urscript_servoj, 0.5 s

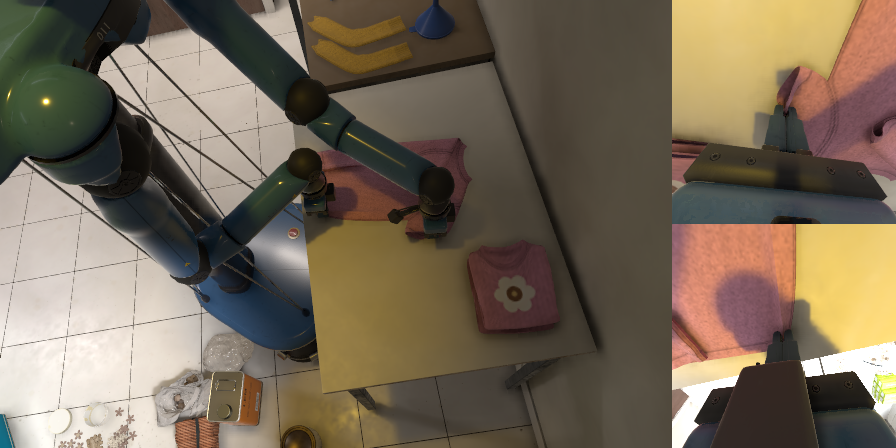R joints -39 -12 117 0 -105 36, 296 -41 14, 0 1 -100, 5 -100 -1, 3. L joints -33 43 41 0 -83 36, 569 -106 15, 0 -1 -100, -5 100 -1, 5. Torso joints 689. Base. Camera 511 -594 1108, -15 42 -89, 99 4 -14
servoj([-0.6724, -0.2071, 2.0413, 0.0062, -1.8321, 0.6204]) # right
rq_move(246) # right
servoj([-0.5808, 0.7455, 0.7072, 0.0033, -1.4461, 0.6316]) # left
rq_move(241) # left
set_torso([0.689])
set_base([0.000, 0.000, 0.0000])

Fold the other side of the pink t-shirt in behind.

servoj([-0.6973, -0.2064, 2.0570, -0.0228, -1.8507, 0.6427]) # right
rq_move(255) # right
servoj([-0.5673, 0.6951, 0.8509, 0.0313, -1.5237, 0.6173]) # left
rq_move(254) # left
set_base([0.000, 0.000, -0.0002])
